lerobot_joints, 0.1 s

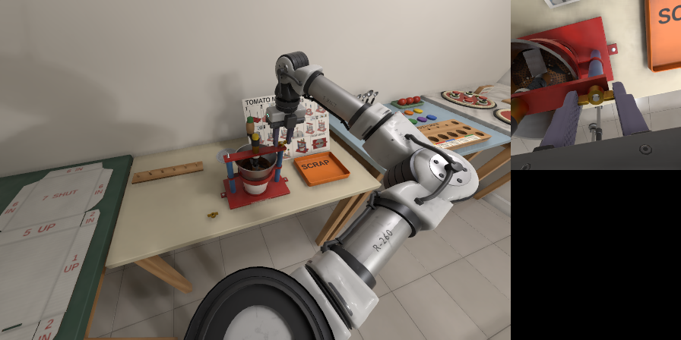R joints 57 104 -74 96 -75 103 -158, 736 -63 218, 1 0 -100, 35 -94 0, 37. Torso joints 534. Camera 251 4 567, 70 4 -71, 5 -100 0
{"j1.pos": 57.3, "j2.pos": 103.6, "j3.pos": -74.4, "j4.pos": 96.4, "j5.pos": -74.6, "j6.pos": 103.3, "j7.pos": -157.7, "grip.pos": 34, "t1.pos": 534.0}

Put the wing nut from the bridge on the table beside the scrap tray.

{"j1.pos": 57.2, "j2.pos": 103.9, "j3.pos": -74.1, "j4.pos": 96.1, "j5.pos": -74.3, "j6.pos": 103.6, "j7.pos": -157.8, "grip.pos": 24, "t1.pos": 534.1}
